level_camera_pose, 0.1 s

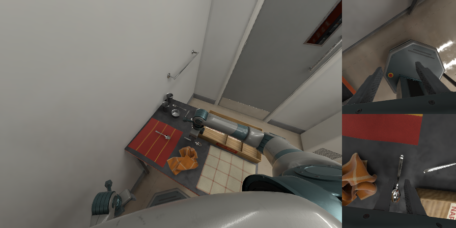R 163 751 388, 0 100 0, 51 0 86, 26. L -247 814 17, 3 100 0, 79 -2 62, 83. Base. Head -12 50. Camera 1590, 0 77 64, 100 0 0
R541688347500600500551500586026 L438703254503600500579498562083 B500500500 E500500

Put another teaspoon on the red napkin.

R541689347500600500551500586026
